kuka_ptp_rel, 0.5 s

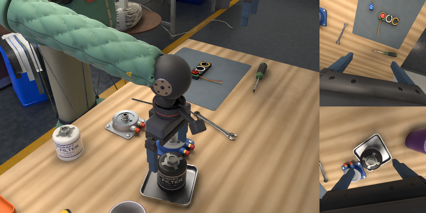R joints -54 124 37 76 115 -74 -164, 849 -652 116, 0 0 -100, -15 -99 0, 110. L joints 104 6 -89 65 101 -98 60, 887 -150 289, 0 0 -100, 0 100 0, 110. Torso joints 539. Camera 1061 -1095 624, -37 70 -61, 89 46 -1

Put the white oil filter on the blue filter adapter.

R: PTP_REL {A1 15.41, A2 -13.57, A3 -5.38, A4 16.59, A5 -9.33, A6 -6.01, A7 6.22}
L: PTP_REL {A1 -0.10, A2 -0.08, A3 -0.02, A4 -0.27, A5 -0.03, A6 0.00, A7 -0.19}
